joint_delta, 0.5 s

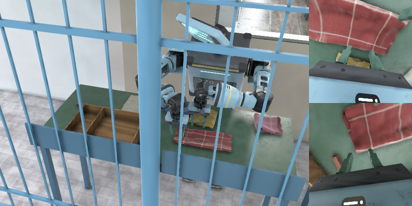R joints 117 24 -77 79 88 -101 -122, 581 -128 61, -6 3 -100, 6 100 2, 47. L joints 120 7 -82 93 86 -98 88, 474 -35 63, 5 1 -100, 5 -100 -1, 53. Torso joints 342. Base. Camera 1865 113 1170, -79 -22 -58, -27 96 0

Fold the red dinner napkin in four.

R491503500502494510462503 L498395490387481503464500 B500500500
